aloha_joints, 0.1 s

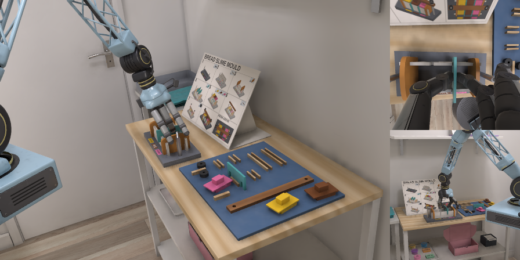R joints -21 37 -20 116 -9 20 138, 688 -25 92, 18 -24 -95, -58 -81 10, 0, tips 0 -13 175, 30 102 174, 0 9 177, -30 94 176. Torso joints 495. Camera -215 -858 633, 71 57 -42, 58 -81 -11
[-0.359, 0.639, -0.353, 2.032, -0.156, 0.343, 2.407, 0.00, 0.000, -0.013, 0.175, 0.030, 0.102, 0.174, 0.000, 0.009, 0.177, -0.030, 0.094, 0.176, 0.495]

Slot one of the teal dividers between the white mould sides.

[-0.359, 0.661, -0.352, 2.031, -0.151, 0.323, 2.408, 0.00, 0.000, 0.010, 0.163, 0.030, 0.108, 0.170, 0.000, -0.028, 0.154, -0.030, 0.094, 0.176, 0.495]
